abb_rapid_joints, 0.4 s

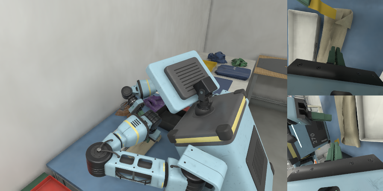R joints 127 15 -103 63 150 -109 -32, 467 -71 114, -80 21 -57, 58 0 -81, 1. L joints 126 28 -88 131 78 -81 12, 392 30 72, 26 -23 -94, -96 1 -27, 4. Torso joints 362. Base. Camera -28 707 821, 47 -72 -50, -84 -54 -1
T_ROB_R: MoveAbsJ [127.2,15.5,-103.3,63.0,150.5,-109.3,-32.2], vmax, fine, tool0;
T_ROB_R: g_MoveTo 1.3;
T_ROB_L: MoveAbsJ [125.9,28.3,-88.2,131.3,78.4,-80.8,12.4], vmax, fine, tool0;
T_ROB_L: g_MoveTo 3.8;
Set_torso [361.8];
Set_base [0.0,0.0,0.0];

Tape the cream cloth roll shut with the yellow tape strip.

T_ROB_R: MoveAbsJ [123.2,9.7,-101.9,58.6,151.2,-107.8,-30.3], vmax, fine, tool0;
T_ROB_R: g_MoveTo 0.3;
T_ROB_L: MoveAbsJ [125.4,28.8,-88.4,132.9,76.1,-80.1,13.7], vmax, fine, tool0;
T_ROB_L: g_MoveTo 6.9;
